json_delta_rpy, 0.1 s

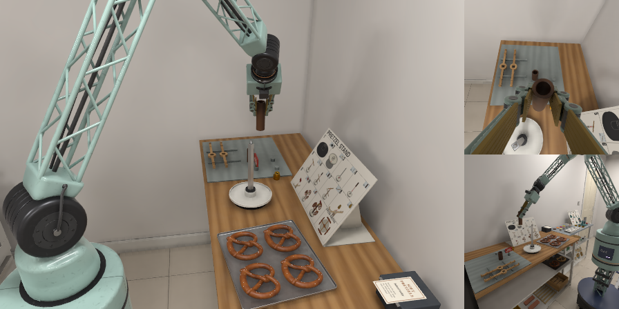R 641 -621 367, 61 -10 -79, -15 -99 1, 34. Base. Camera -647 -336 862, 88 -11 -47, -14 -99 -2

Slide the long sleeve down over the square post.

{"arm": {"position": {"x": -18.0, "y": 11.1, "z": 7.6}, "rotation": {"roll": 0.0, "pitch": 0.0, "yaw": 0.8}, "grip": 0.00}}
